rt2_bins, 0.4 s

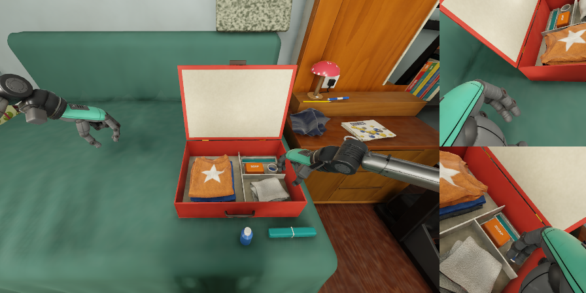R 570 -235 153, 3 1 -100, 92 38 3, 50, tips 15 14 124, 23 79 125, 6 79 125, -10 40 66, -21 39 60. L 619 360 268, 1 0 -100, -69 73 0, 34, tips 15 -23 125, 24 -71 125, 7 -72 126, -10 -40 66, -22 -39 59. Base. Head 0 27. Camera 207 0 622, 73 0 -68, 0 -100 0

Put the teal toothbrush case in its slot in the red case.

0 87 117 128 131 124 100 132 128 129 128 128 126 128 128 127 128 128 127 128 128 128 129 128 128 128 128 128 128 166 128 128 128 128 128 128 128 128 128 128 128 128 128 128 128 128 128 128 128 128
